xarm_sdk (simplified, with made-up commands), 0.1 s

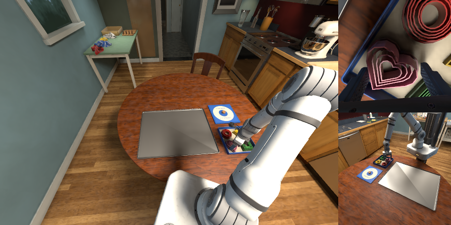R 479 -134 784, 1 1 -100, 90 -43 0, 80. Base. Camera -2 176 1517, 62 22 -75, 33 -94 0
arm.set_servo_cartesian([479.5, -134.4, 783.7, 179.9, -0.5, 64.6])
arm.set_gripper_position(617)
base.move(0.0, 0.0, 0.0)

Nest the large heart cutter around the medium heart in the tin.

arm.set_servo_cartesian([478.6, -134.0, 786.4, 178.1, -4.4, 64.2])
base.move(0.2, 0.0, 0.0)
